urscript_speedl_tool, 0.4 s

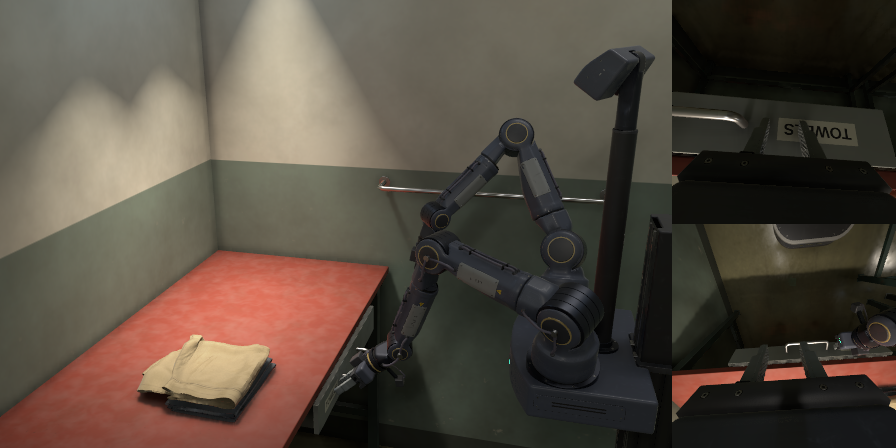R 233 787 1769, -17 98 5, -28 0 -96, 44. L 0 1016 1611, -70 68 21, -29 0 -96, 41. Base. Camera 1768, -1 32 95, 100 2 0

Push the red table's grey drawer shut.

speedl(in_tool([-0.001, 0.001, 0.000, 0.00, 0.00, 0.00]), a=5) # right
rq_move(152) # right
speedl(in_tool([-0.011, 0.001, 0.010, -0.01, -0.02, 0.01]), a=5) # left
rq_move(160) # left
set_base([0.000, 0.000, 0.000])
